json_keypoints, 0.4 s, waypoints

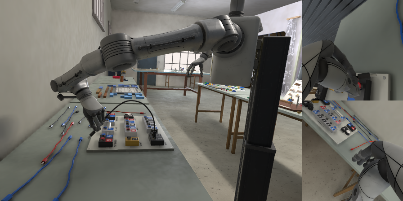R 309 -540 302, 0 0 -100, 71 71 0, 104, tips 9 -10 133, 25 112 135, 7 113 135, -11 113 131. L 545 376 93, -10 -21 -97, 94 -34 -3, 0, tips 18 -43 123, 19 -59 125, 7 -49 68, -11 -46 60. Base. Camera 17 1041 400, 38 -90 -20, -92 -40 5
{"right": {"points": [309.2, -540.1, 421.9, 265.2, -583.9, 302.0, 352.6, -496.3, 301.8], "thumb": [8.7, -10.1, 133.0], "index": [24.9, 112.3, 134.9], "middle": [6.5, 112.7, 135.3], "ring": [-11.4, 113.2, 131.3]}, "left": {"points": [557.9, 401.5, 209.3, 554.7, 372.4, 92.5, 536.0, 379.2, 93.0], "thumb": [18.4, -43.1, 123.0], "index": [19.5, -58.8, 124.8], "middle": [6.9, -48.6, 67.5], "ring": [-10.8, -46.4, 60.2]}, "base": [0.0, 0.0, 0.000]}

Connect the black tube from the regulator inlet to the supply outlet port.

{"right": {"points": [308.7, -540.0, 422.0, 264.8, -583.9, 302.1, 352.2, -496.3, 301.9], "thumb": [8.8, -9.9, 133.1], "index": [24.9, 112.2, 134.9], "middle": [6.5, 112.7, 135.4], "ring": [-11.4, 113.1, 131.4]}, "left": {"points": [506.9, 387.2, 249.7, 504.7, 324.7, 146.7, 484.8, 325.6, 148.5], "thumb": [21.7, -69.7, 108.3], "index": [25.1, -33.1, 107.0], "middle": [6.9, -48.7, 67.5], "ring": [-10.8, -45.6, 60.8]}, "base": [0.0, 0.1, 0.000]}
